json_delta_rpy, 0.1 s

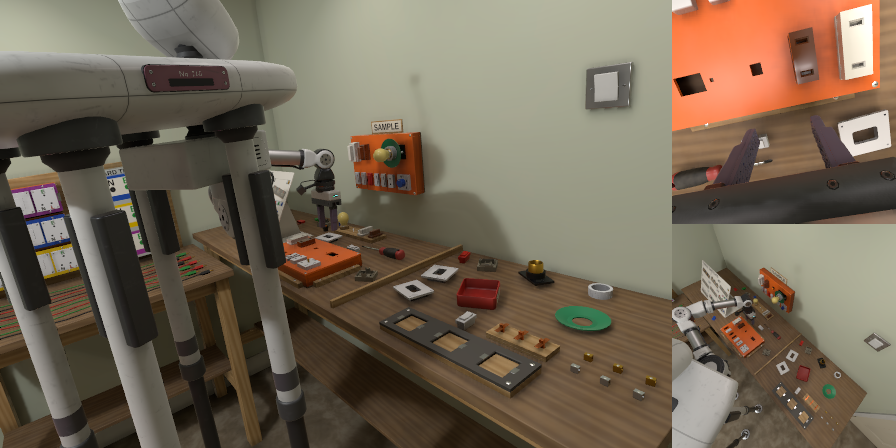R 692 104 101, -6 3 -100, 37 93 0, 60. Base. Camera -395 -673 465, 80 54 -26, 53 -84 -13

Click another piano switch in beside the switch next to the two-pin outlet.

{"arm": {"position": {"x": 4.1, "y": -21.3, "z": -7.2}, "rotation": {"roll": -0.2, "pitch": -1.2, "yaw": 0.3}}}
